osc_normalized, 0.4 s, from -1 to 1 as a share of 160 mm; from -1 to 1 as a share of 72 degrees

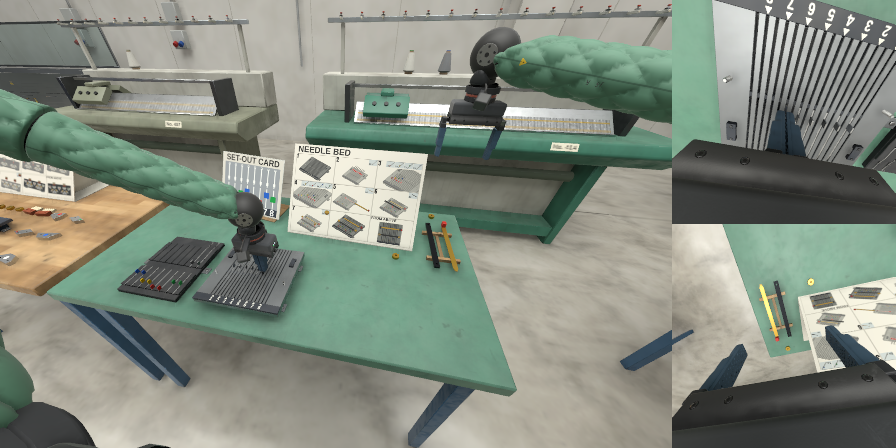R 802 -184 370, 0 0 -100, 0 100 0, 110. L 575 331 66, 4 0 -100, 1 100 0, 1. Base. Head 12 37. Camera 148 19 589, 78 16 -60, 20 -98 0

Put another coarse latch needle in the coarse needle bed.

[0.000, 0.000, 0.000, 0.000, 0.000, 0.000, -1.00, 0.012, 0.004, -0.028, 0.000, 0.000, 0.000, 1.00, 0.000, 0.000, 0.000, 0.000, 0.000]
